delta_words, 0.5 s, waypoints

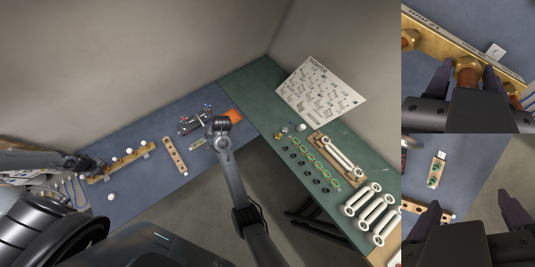R 82 714 237, 0 100 0, 93 0 -37, 94. L -582 869 106, 0 100 0, -59 0 -81, 52. Base. Head 22 69. Camera 945, 0 93 36, 100 0 0

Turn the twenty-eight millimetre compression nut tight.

R right 0 L up 1 ccw 49 close 40 B500500500 E501500
